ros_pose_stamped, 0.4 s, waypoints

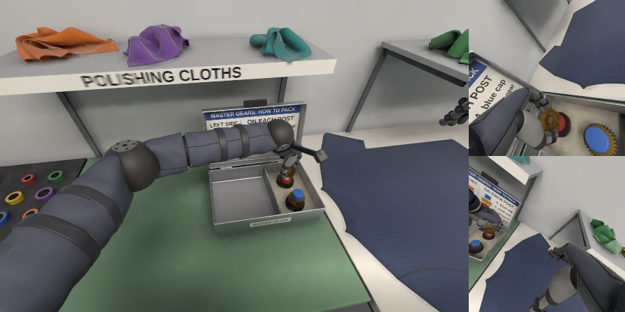R 428 -435 338, 0 0 -100, 100 0 0, 96, tips 15 -12 123, 21 106 124, 4 106 125, -13 107 122, -28 104 102. L 588 -175 87, 0 0 -100, -81 59 0, 39, tips 15 -19 124, 24 -73 125, 6 -73 125, -10 -43 56, -22 -42 51. Head 0 43. Camera 133 0 568, 73 0 -68, 0 -100 0
right_pose: {position: {x: 0.4284, y: -0.4350, z: 0.3381}, orientation: {x: -0.707, y: -0.707, z: 0.000, w: 0.001}}
right_gripper: {position: 0.0960}
right_thumb: {thumb_x: 0.0149, thumb_y: -0.0120, thumb_z: 0.1231}
right_index: {index_x: 0.0211, index_y: 0.1056, index_z: 0.1242}
right_middle: {middle_x: 0.0039, middle_y: 0.1063, middle_z: 0.1253}
right_ring: {ring_x: -0.0125, ring_y: 0.1067, ring_z: 0.1216}
right_little: {little_x: -0.0282, little_y: 0.1044, little_z: 0.1022}
left_pose: {position: {x: 0.5876, y: -0.1746, z: 0.0873}, orientation: {x: 0.454, y: -0.891, z: 0.001, w: 0.001}}
left_gripper: {position: 0.0393}
left_thumb: {thumb_x: 0.0151, thumb_y: -0.0187, thumb_z: 0.1243}
left_index: {index_x: 0.0238, index_y: -0.0727, index_z: 0.1254}
left_middle: {middle_x: 0.0062, middle_y: -0.0735, middle_z: 0.1252}
left_ring: {ring_x: -0.0103, ring_y: -0.0429, ring_z: 0.0556}
left_little: {little_x: -0.0220, little_y: -0.0416, little_z: 0.0506}
head: {pan: 0.000, tilt: 0.750}

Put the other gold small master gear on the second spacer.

right_pose: {position: {x: 0.4282, y: -0.4347, z: 0.3383}, orientation: {x: -0.707, y: -0.707, z: 0.000, w: 0.000}}
left_pose: {position: {x: 0.5874, y: -0.1751, z: 0.0813}, orientation: {x: 0.454, y: -0.891, z: 0.002, w: 0.001}}
left_gripper: {position: 0.0247}
left_thumb: {thumb_x: 0.0158, thumb_y: -0.0368, thumb_z: 0.1204}
left_index: {index_x: 0.0229, index_y: -0.0651, index_z: 0.1243}
left_middle: {middle_x: 0.0066, middle_y: -0.0637, middle_z: 0.1223}
left_ring: {ring_x: -0.0105, ring_y: -0.0431, ring_z: 0.0552}
left_little: {little_x: -0.0215, little_y: -0.0416, little_z: 0.0506}
